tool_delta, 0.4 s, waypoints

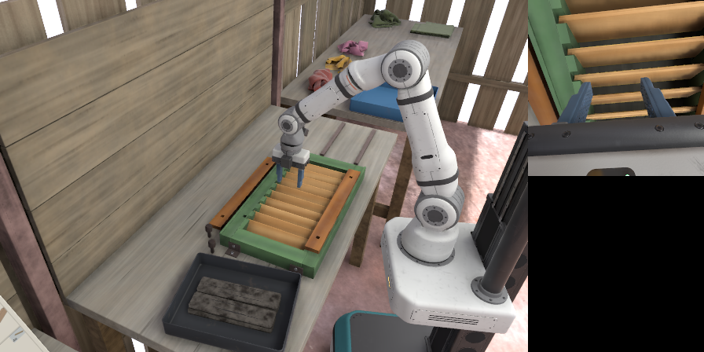R 99 830 1131, 1 100 0, 90 -1 -44, 60. Base. Camera 1733, 1 58 81, 100 -2 0

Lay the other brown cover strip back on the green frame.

R500363512501500500500 B500500500
